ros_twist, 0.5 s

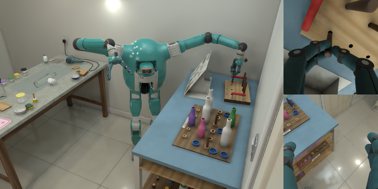R 532 -201 348, 72 27 -65, 35 -94 0, 126, tips 0 -75 146, 12 74 147, -12 74 147. L 161 738 138, -2 -7 -100, 99 15 -3, 3, tips 0 9 145, 12 -8 147, -12 -13 146. Base. Camera 1930 -146 1037, -86 5 -51, 7 100 -1

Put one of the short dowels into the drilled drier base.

right_twist: {linear: {x: 0.000, y: 0.000, z: 0.000}, angular: {x: 0.00, y: 0.00, z: 0.00}}
right_gripper: {position: 0.126}
right_thumb: {thumb_x: 0.000, thumb_y: 0.000, thumb_z: 0.000}
right_index: {index_x: 0.000, index_y: 0.000, index_z: 0.000}
right_middle: {middle_x: 0.000, middle_y: 0.000, middle_z: 0.000}
left_twist: {linear: {x: 0.001, y: -0.001, z: -0.043}, angular: {x: 0.00, y: 0.00, z: 0.00}}
left_gripper: {position: 0.000}
left_thumb: {thumb_x: 0.000, thumb_y: 0.000, thumb_z: 0.000}
left_index: {index_x: 0.000, index_y: 0.000, index_z: 0.000}
left_middle: {middle_x: 0.000, middle_y: 0.000, middle_z: 0.000}
cmd_vel: {linear: {x: 0.000, y: 0.000}, angular: {z: 0.000}}
